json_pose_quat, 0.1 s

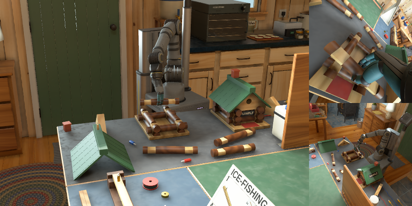R 282 -224 914, -22 9 -97, 90 -37 -24, 28, tips 13 18 104, 18 59 105, 3 59 105. Base. Camera 1806 -1110 1573, -82 46 -35, 49 87 0
{"arm": {"position": [0.282, -0.224, 0.914], "rotation": [0.101, -0.824, -0.554, 0.067], "gripper": 0.028, "thumb": [0.013, 0.018, 0.104], "index": [0.018, 0.059, 0.105], "middle": [0.003, 0.059, 0.105]}, "base": [0.000, 0.000, 0.000]}

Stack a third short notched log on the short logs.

{"arm": {"position": [0.276, -0.236, 0.900], "rotation": [0.095, -0.779, -0.615, 0.074], "gripper": 0.013, "thumb": [0.015, 0.042, 0.097], "index": [0.017, 0.043, 0.100], "middle": [0.003, 0.051, 0.102]}}
